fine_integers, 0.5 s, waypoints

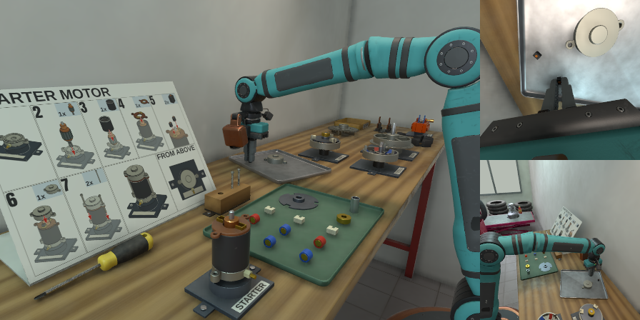R 737 -191 23, 0 0 -100, -98 22 0, 8. Camera 387 825 339, 34 -90 -29, -93 -36 3
73709,-19065,2272,19634,-24464,-29,792

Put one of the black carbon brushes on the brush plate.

73540,-18821,3905,19639,-24466,-5,492
